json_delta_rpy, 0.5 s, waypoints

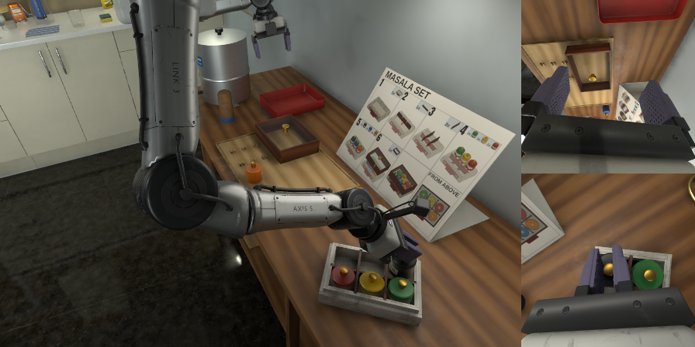R 400 -415 105, 74 -16 -65, -21 -98 0, 15. L 277 356 269, 12 -12 -99, 99 3 12, 94. Base. Camera 61 -848 689, 9 79 -61, 98 -16 -6

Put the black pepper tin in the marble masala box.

{"right": {"position": {"x": 0.3, "y": -1.1, "z": -26.1}, "grip": 0.32}, "left": {"position": {"x": 0.0, "y": -0.1, "z": 0.0}}, "base": {"forward": 0.1, "left": 0.0, "turn_left": 0.0}}
